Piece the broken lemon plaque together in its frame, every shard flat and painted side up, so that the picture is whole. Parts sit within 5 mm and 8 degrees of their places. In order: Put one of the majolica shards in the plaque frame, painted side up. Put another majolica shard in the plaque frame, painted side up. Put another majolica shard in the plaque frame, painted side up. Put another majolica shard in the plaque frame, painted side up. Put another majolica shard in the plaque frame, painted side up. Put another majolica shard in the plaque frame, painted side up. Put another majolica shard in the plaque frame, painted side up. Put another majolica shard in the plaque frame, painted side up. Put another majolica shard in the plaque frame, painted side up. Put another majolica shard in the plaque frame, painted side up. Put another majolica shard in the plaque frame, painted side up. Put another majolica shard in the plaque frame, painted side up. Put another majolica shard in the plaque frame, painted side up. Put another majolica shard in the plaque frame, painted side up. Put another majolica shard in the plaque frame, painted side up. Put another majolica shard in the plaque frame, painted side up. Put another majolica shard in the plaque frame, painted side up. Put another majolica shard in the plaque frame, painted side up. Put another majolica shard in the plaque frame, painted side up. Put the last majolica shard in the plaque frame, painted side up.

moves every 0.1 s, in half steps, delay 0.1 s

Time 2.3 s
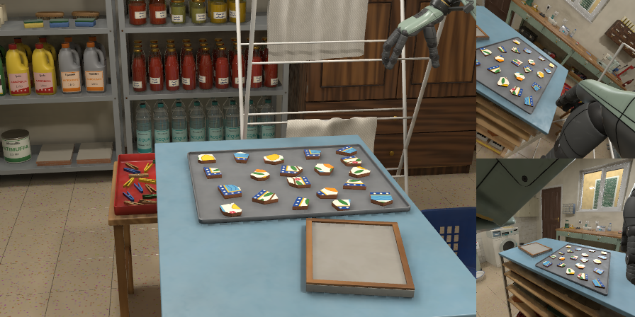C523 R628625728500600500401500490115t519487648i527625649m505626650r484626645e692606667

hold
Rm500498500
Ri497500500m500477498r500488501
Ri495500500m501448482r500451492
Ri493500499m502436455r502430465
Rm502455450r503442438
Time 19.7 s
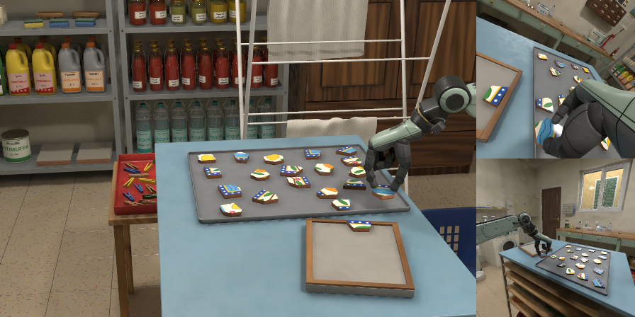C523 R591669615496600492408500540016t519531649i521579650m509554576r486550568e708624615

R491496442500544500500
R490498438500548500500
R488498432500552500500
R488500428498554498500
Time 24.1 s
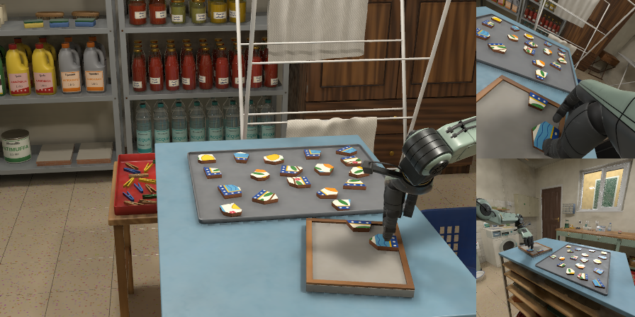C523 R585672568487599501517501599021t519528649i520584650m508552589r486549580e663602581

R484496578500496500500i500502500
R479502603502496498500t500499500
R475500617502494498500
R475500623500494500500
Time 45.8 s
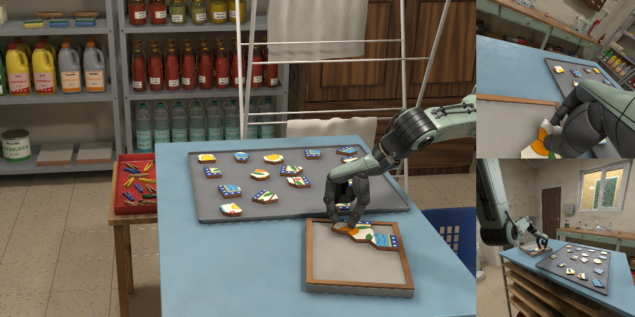C523 R563676582493599489418500557011t520535649i522575650m508554576r486552568e657622634

hold
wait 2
Ri502482494
Rt501514496i502487496m500500502r500499502
Rt500506498i500496498m500499504r500499506
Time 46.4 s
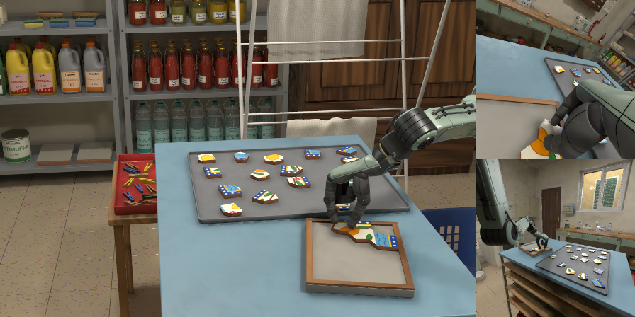C523 R563676582493599489418501557011t520535649i521575650m508554576r486552568e657622635

Rt500500499i500502500m499499511r500497511
Rt500499500i499503500m499499507r500497508
Rr500499506
R500498500m500500503
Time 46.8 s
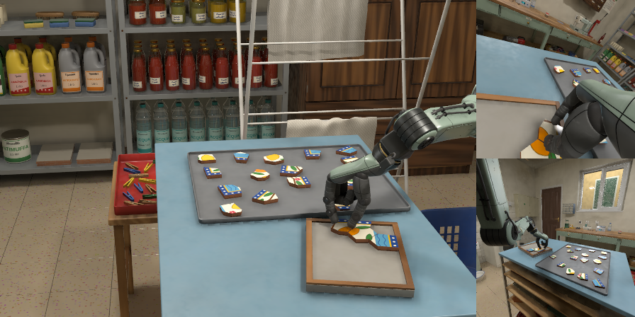C523 R563676582493599489418501557011t520535648i521577650m508553585r486548578e657622634

R500488500
R500476504t500498500i500501500
R500472514500498500500t500495500i499504500m500500502
R499476530500496500500t500496500m500500502
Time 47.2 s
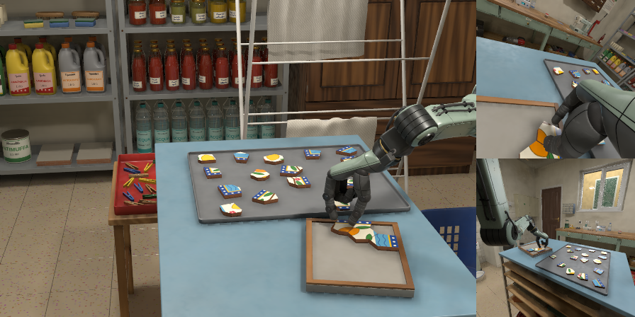C523 R563673583493599488418500557013t519534649i521579650m508553588r486549580e657622635

R497486558500494500500
R496496584500490500500
R495500608502486500500
R493500622502484500500
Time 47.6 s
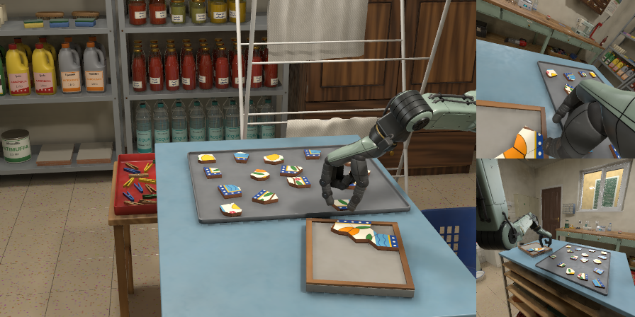C523 R562670594493599488415501553018t519530649i520582650m508553590r486549580e662623641

R493500622502484500500
R493500616502484500500
R495500610502486500500
R495500608502488502500
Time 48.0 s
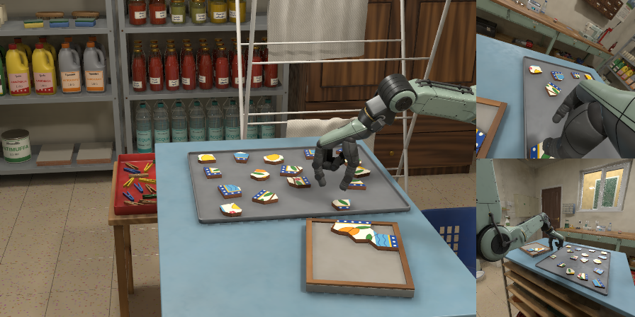C523 R561670621496599488409501541018t519530649i520583650m508553590r486549580e672625650

R493500608504486502500
R493500608504486500500
R495500608502486500500
R495502608502486500500
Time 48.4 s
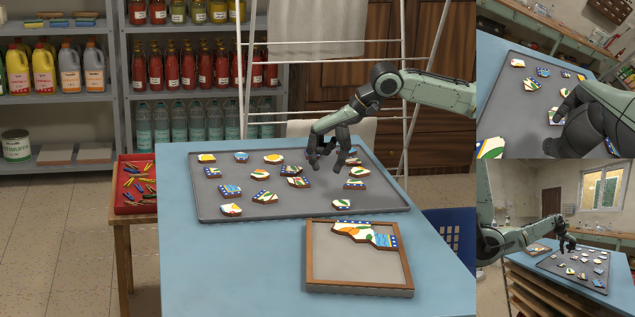C523 R559670645497599489405501531018t519530649i520583650m508553590r486549580e676625651

R493502610504486500500
R493500612504486500500
R493500616504486500500
R493500618504486500500
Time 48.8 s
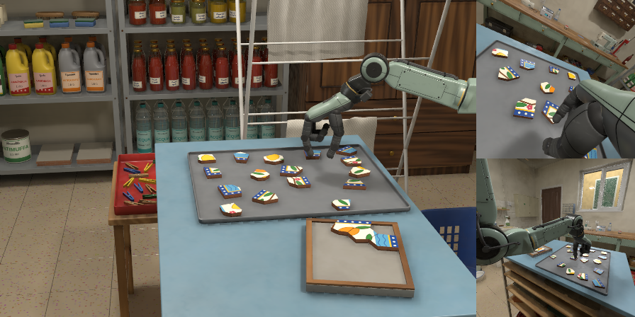C523 R558670669498599489402501520019t519530649i520583650m508553590r486549580e671625651

R493506610504486500500
R494514596502488500500
R498518568502492500500
R499516542502494500500
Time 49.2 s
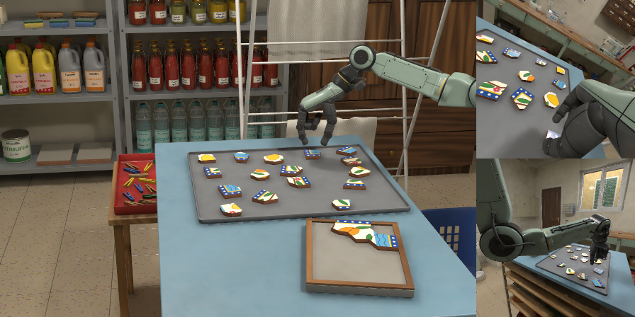C523 R556671693499600490400500509019t519530649i520583650m508553590r486549580e661623658

R498510518
hold
R500500500
hold
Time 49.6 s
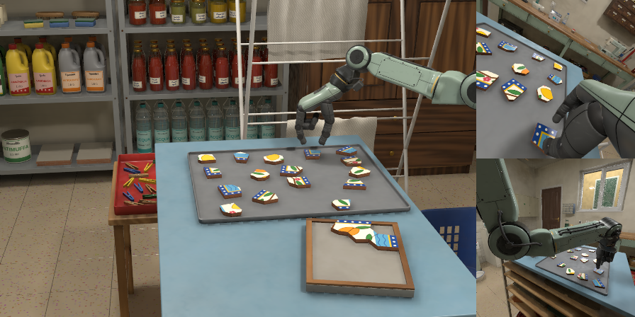C523 R556674699500600491400500507019t519530649i520583650m508553590r486549580e658623661

hold
R502508500
R502518498
R500524498502502502500
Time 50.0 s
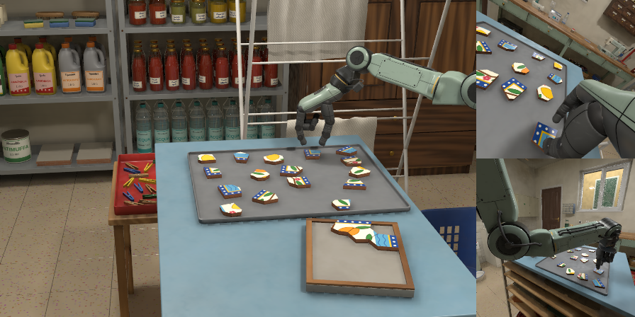C523 R556675699500600491400500507019t519530649i520583650m508553590r486549580e659623661

R500524500
R500520500
R500514500t500503500i500497500
R500508500t500506500i501494500
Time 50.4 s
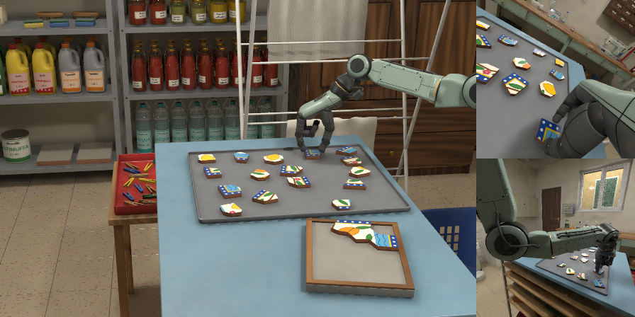C523 R556680699499600492400499508018t519530649i520582650m508553590r486549580e659623660

R500504500t500506500i501494500
R500502500t500505500i501494500
R500504500t500502500i500493500
Rt500504499i500495499
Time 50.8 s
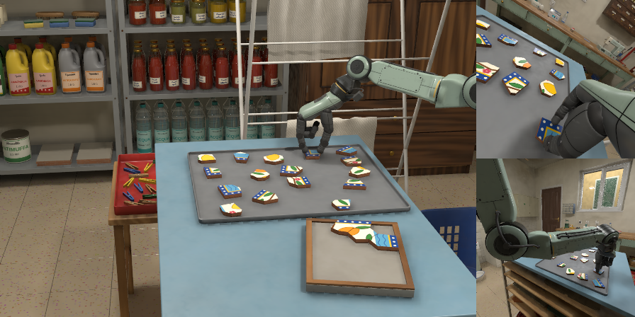C523 R556680699498600492400499508012t519534649i521577651m508553590r486549580e659623660

Rt501511497i502489496m500500497r500500497
Rt502518495i503483494m500499496r500500496
Rt502519494i503481493m500500496
Rm500500496r500500497
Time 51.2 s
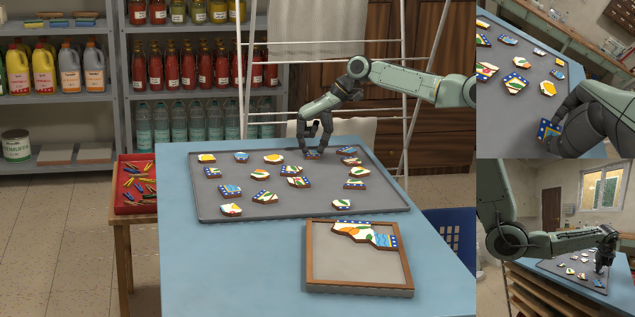C523 R556680699498600492400499508012t520534649i521577651m508552587r486549577e659623660

Rm500500496r500500497
Ri503481494m500500496r500500497
R502490500m500500496r500501497
R502474498m500500496r500501497
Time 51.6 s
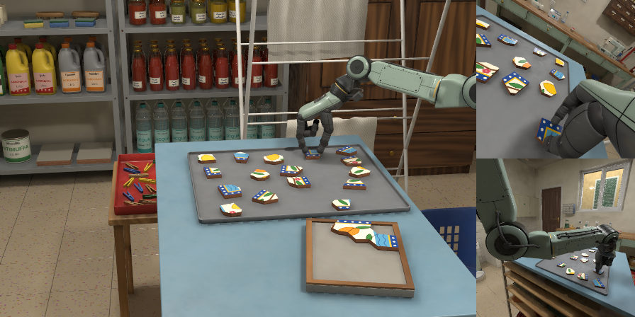C523 R556680699499600492400499508012t520534649i521577650m508553582r486549573e659623660

R502464488500496500500
R503464474500492500500m500501497r500501497
R507464450500488500500
R510466424500482498500
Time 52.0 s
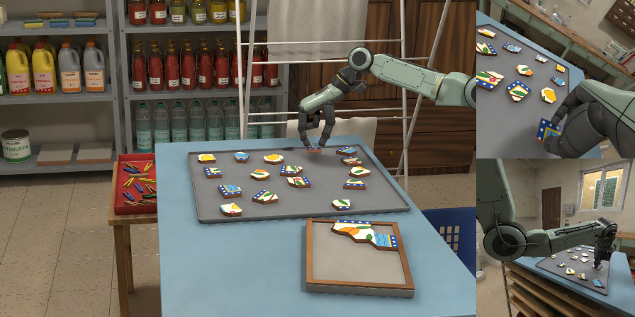C523 R556673695499600492400499504012t520534649i522577650m508553577r486550570e660623659

R513478400498474498500m500501499r500501498
R517488382498470500500
R519496373498468500500
R519500371498468500500
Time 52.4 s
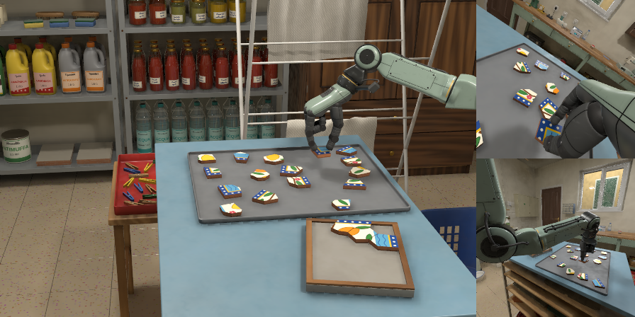C523 R560668672501600492401499484013t520534649i522577650m508554576r486551567e666624654

R517500372498468500500
R517502374498468500500
R517502374498468498500
R519500373498468498500
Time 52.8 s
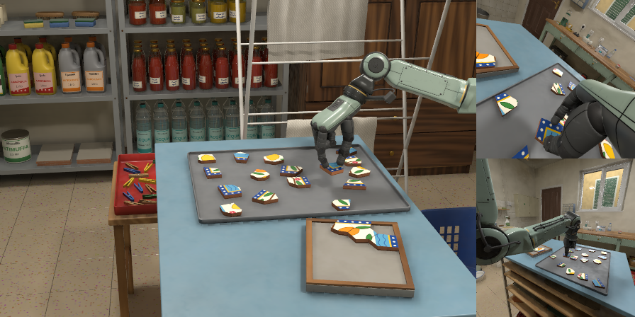C523 R564669644503600493408500461013t520534649i522577650m508554576r486551567e672625651

R517498372498468500500
R517500372496468500500
R517500372496468500500
R517500372496468500500
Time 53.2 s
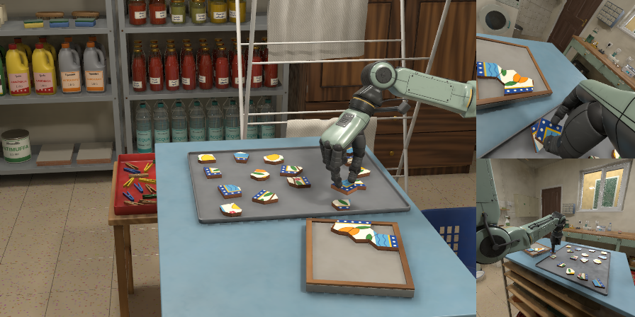C523 R568669616505600495420501440013t520534649i522577650m508554576r486551567e672625651

R517500372498468500500
R517500372498468500500
R519500371496468498500
R517498372496468498500
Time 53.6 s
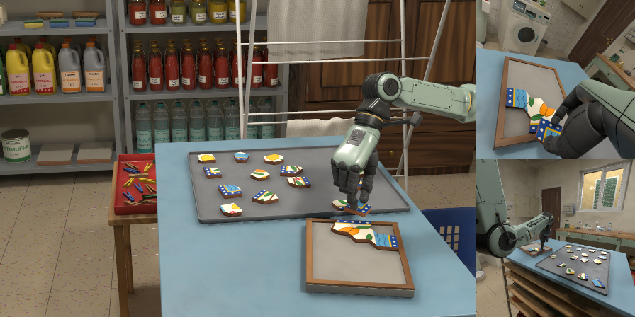C523 R573669588506600496437501423013t520534649i522577650m508554576r486551567e665624648

R517498372498468500500
R517500370498468500500
R517500370498468500500
R517498374498470500500
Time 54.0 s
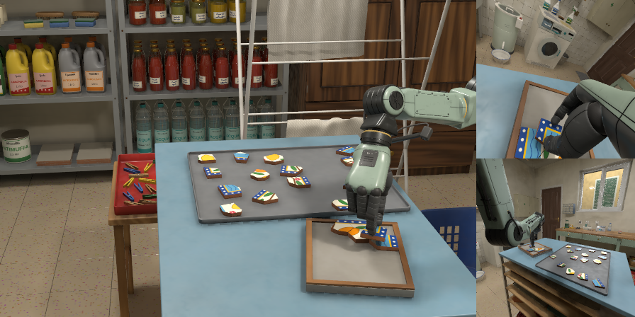C523 R577669560508600498457501410013t520534649i522577650m508554576r486551567e654622639

R515502388496474500500
R512506406496476500500
R508510434498482500500
R505512460498490500500
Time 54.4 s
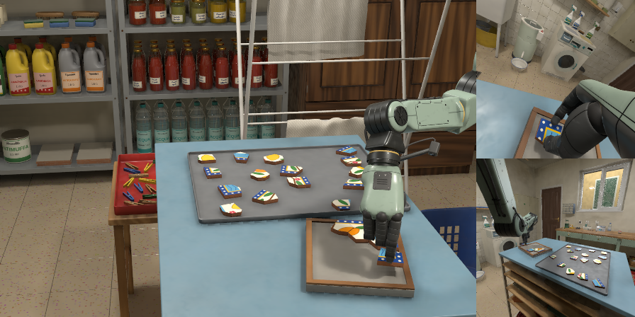C523 R580670538508600499476501403013t520534649i522577650m508554576r486551567e644617626

R504510482
R500502494
hold
hold
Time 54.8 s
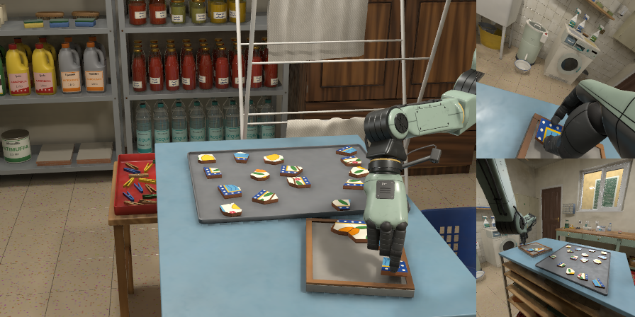C523 R581672534508600499479501402013t520534649i522577650m508554576r486551567e642615622

R500500500
hold
R500502500498500498500
R496504498496504492500
R494508498496504490500
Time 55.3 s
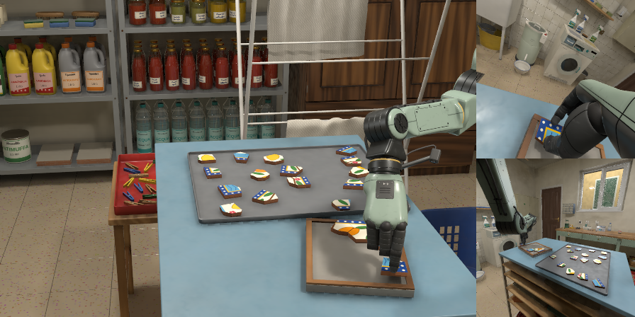C523 R581672534509600498479500402013t520534649i522577650m508554576r486551567e642615623

R496510500
R500512502
R502510500
R502510500
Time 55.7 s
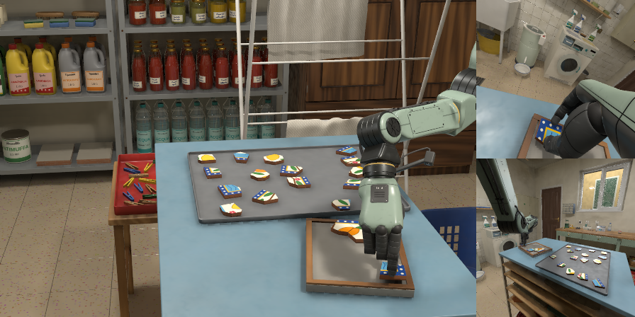C523 R580674534513599496477499403013t520534649i522577650m508554576r486551567e640615622

R502508500
R502508498
R502506498
R502502498
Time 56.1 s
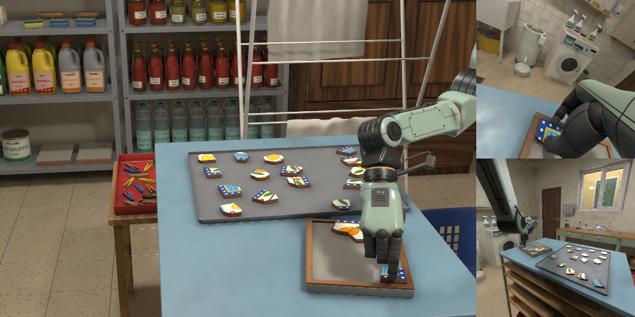C523 R581676533513599496477499403013t520534649i522577650m508554576r486551567e641615622

hold
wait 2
Rt501515496i501486495m500499502r500499502
Rt501507498i500495498m500498508r500497507
Rt500501500i499501500m500499511r500497509
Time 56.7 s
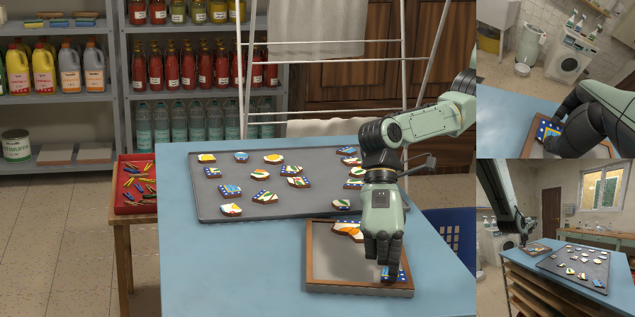C523 R581676533513599496477499403013t519534649i521577650m508554576r486551568e641615622

Rt500499500i499502500m500500506r500498508
Rm500500503r500500506
R500498500m500500503
R500488500
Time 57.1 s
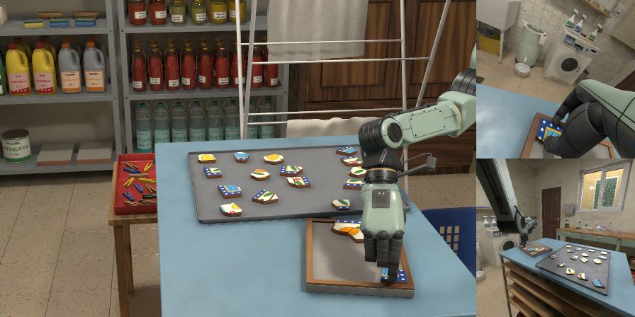C523 R581676533513599496477499403013t519534649i520579650m508553586r486548578e641615622

R500476502t500499500i500501500m500500503
R496472512502502500500t500496500i499504500
R491472524502504500500t500495500
R483482548500508500500
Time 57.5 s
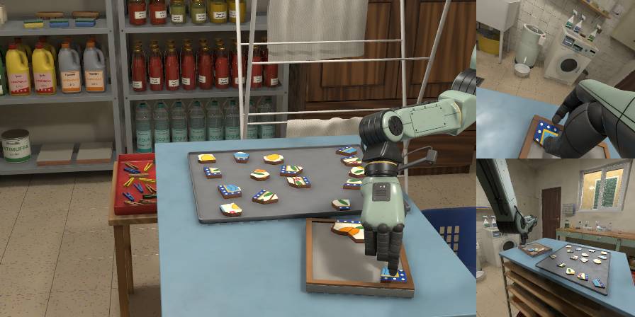C523 R581672534513599496476500403016t519532649i520581650m508552589r486548579e641615623

R476494575500512500500
R471500601500516498500i500501500
R467500617500520498500
R471502625502520500500
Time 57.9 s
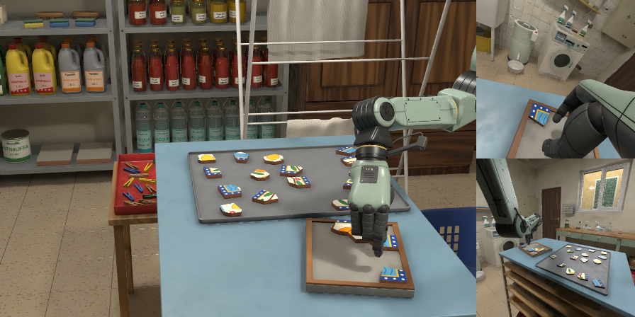C523 R575670549513599495468499405021t519528649i520583650m508552590r486548580e645618631

R475502627502520502500
R481502627502520502500
R483500626502520500500
R487500628502520500500
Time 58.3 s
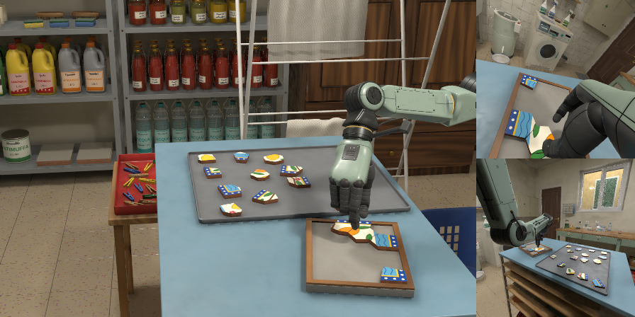C523 R570670577511599493453499412021t519528649i520584650m508552590r486548580e653622642

R491502628504520500500
R497502626504520500500
R501500624504520502500
R505502622504520502500
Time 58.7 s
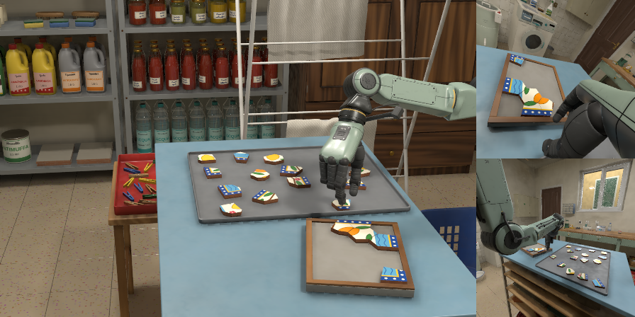C523 R567670605509599492440499420021t519528649i520584650m508552590r486548580e661624649

R507502622504520500500
R511502622504520500500
R513500620504520500500
R517502616504520500500
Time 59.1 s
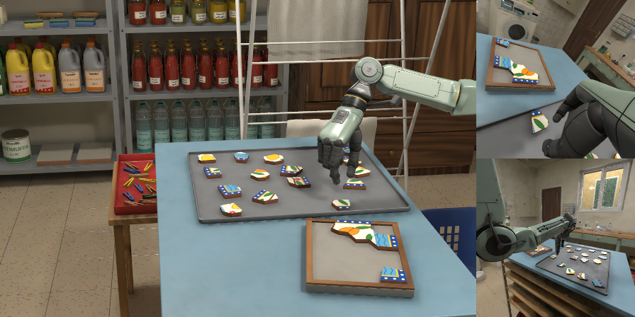C523 R569670632507599491428499431021t519528649i520584650m508552590r486548580e668624651

R521500614504520500500
R525500611504520500500
R527502609504520500500
R529502607504518498500
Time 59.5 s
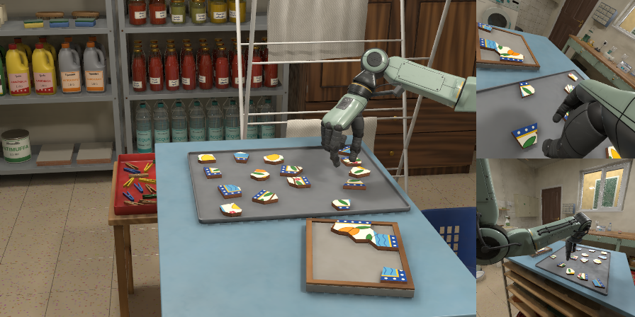C523 R573670657505599491418499443021t519528649i520584650m508552590r486548580e671625652

R529502603504518498500
R526508589502518498500
R524516573502516500500
R517520552502510500500
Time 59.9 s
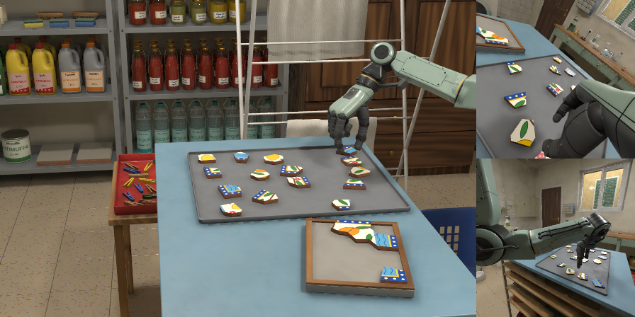C523 R579670679504600491411499455021t519528649i520584650m508552590r486548580e671625653

R511518532502506498500
R504510514
R500504504
R500500500502500500500
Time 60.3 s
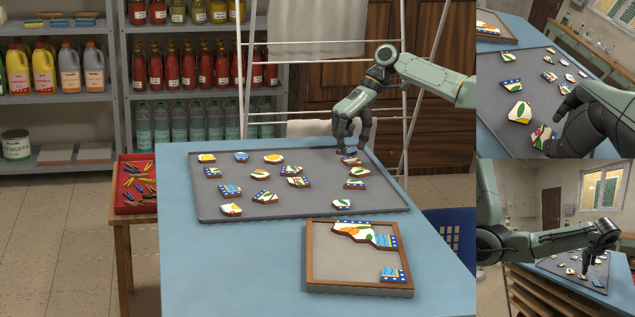C523 R582674687503600491408499460021t519528649i520584650m508552590r486548580e671625653

R500500500
hold
R500508502
R500518502
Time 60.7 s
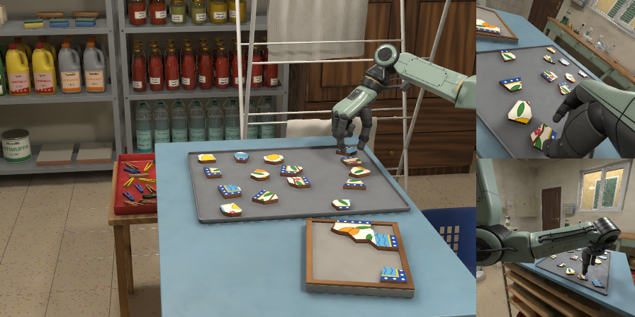C523 R582674687503600492408500460021t519528649i520584650m508552590r486548580e671625653

R502524500
R502524500502500502500
R500518500
R500514500t500502500i500497500
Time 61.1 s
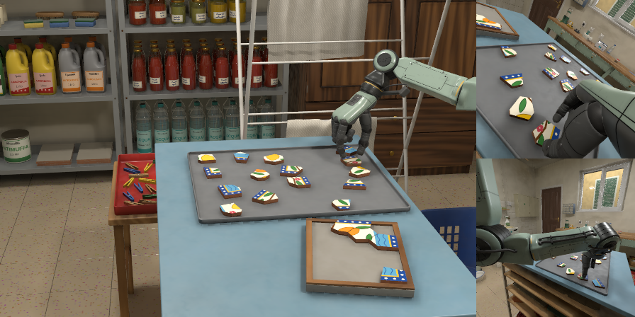C523 R582678687503600492408499460021t519528649i520584650m508552590r486548580e672625653

R500508500t500505500i500494500
R500504500i501494500
Rt500505500i501494500
R500504500t500505500i501493500
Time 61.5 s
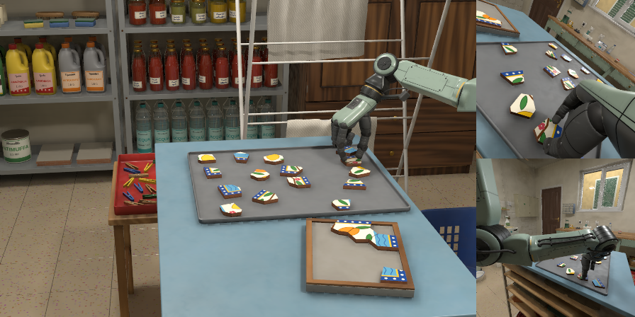C523 R582680687502600492408499460015t519532649i520580651m508552590r486548580e672625653

Ri500493500
Rt500501500i500497499
Rt501507498i501492497m500500499r500500499
Rt501514496i502485495m500499496r500500496
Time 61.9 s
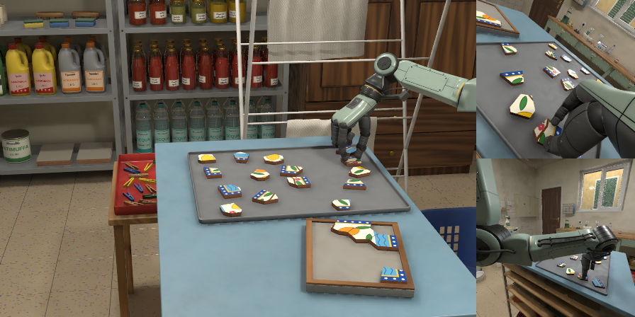C523 R582680687502600492408499460012t519533649i521576651m508552590r486548580e672625653

R502504500t502519495i503480494
Rm500500496r500500496
R502502500m500500496r500500497
R502490500m500500496r500500497
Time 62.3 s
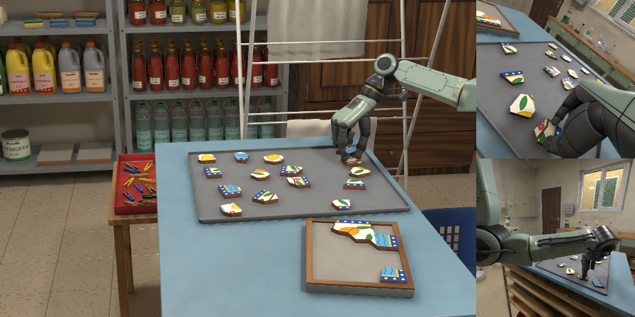C523 R582680687502600492408499460011t519534649i521576651m508552586r486548575e672625653

R502474498m500500496r500501497
R498464490500498500500
R493464476500494500500m500500496r500501497
R487464452500488498500
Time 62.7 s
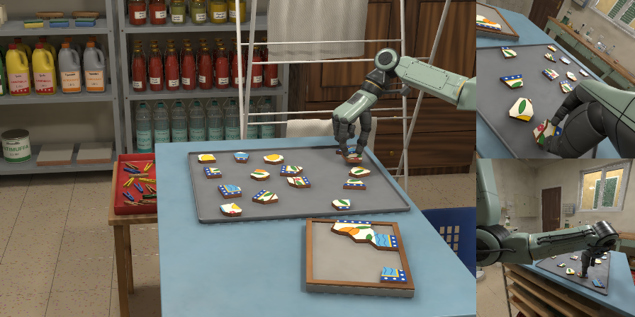C523 R582676686502600493409499459012t519533649i521575651m508552581r486549572e672625652

R478466431498482498500m500500497r500501497
R472478409498474500500m500501498
R469488391498470500500
R469494383500468500500m500502499r500501499
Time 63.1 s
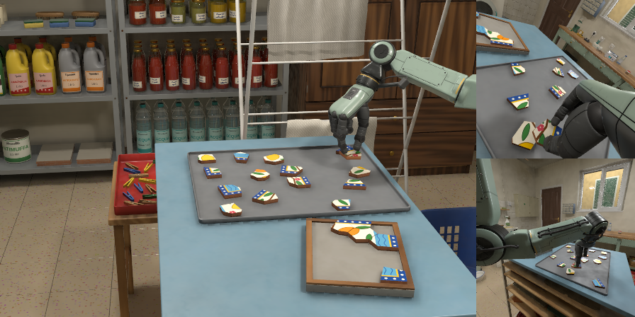C523 R578669672504600493415500447012t519533649i521575651m509553577r486550568e671625652

R467498383498468502500
R467500383498468502500
R467500383498470500500
R467500383496470500500
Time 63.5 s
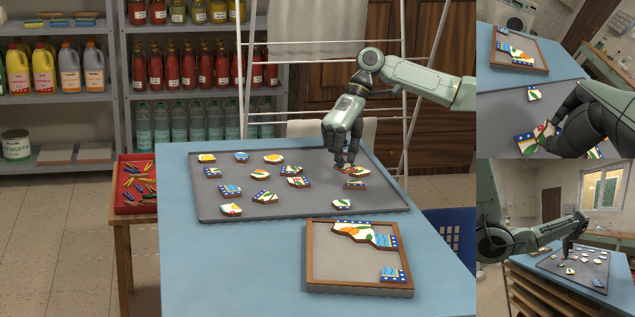C523 R571668646506600495430501428013t519533649i521575651m509554576r486551567e667624652

R465500383496468502500
R465500383498468502500
R467498383498470500500
R467498383498470500500
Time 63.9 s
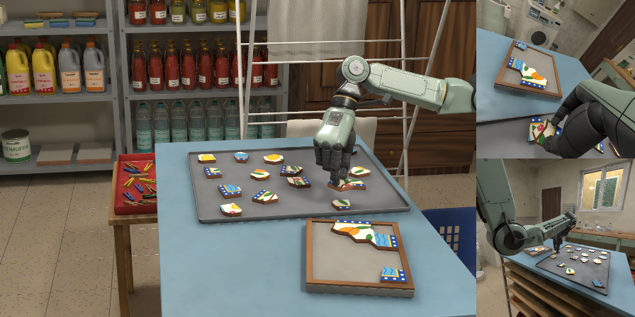C523 R564669620507600497449501414013t519533649i521575651m509554576r486551567e656623651

R467498383498468500500
R467498383496468500500
R465500383496470502500
R469502397498472502500
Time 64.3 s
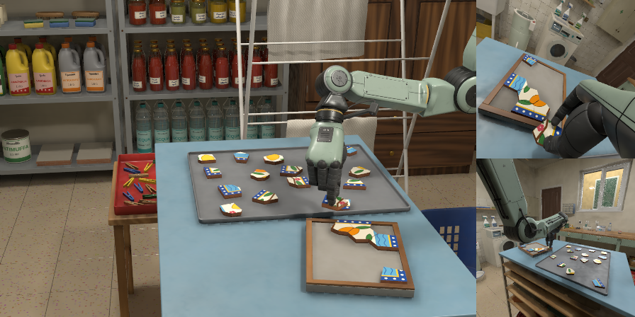C523 R558669595509600499471502404013t519533649i521575651m509554576r486551567e640619644

R476506415498476500500
R482510438498484502500
R489514464498492502500
R494510486
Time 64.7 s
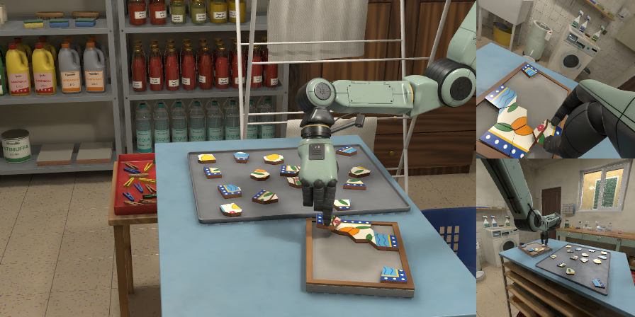C523 R552670575509600501489502401013t519533649i521575651m509554576r486551567e627612634

R498502496
R500498500
hold
hold
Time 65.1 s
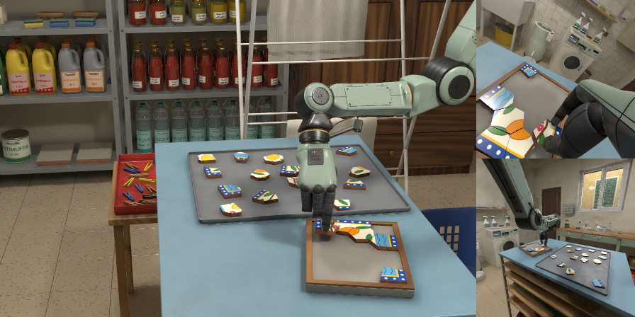C523 R552671573508600500490501401013t519533649i521575651m509554576r486551567e626611633

hold
hold
R500500502
hold
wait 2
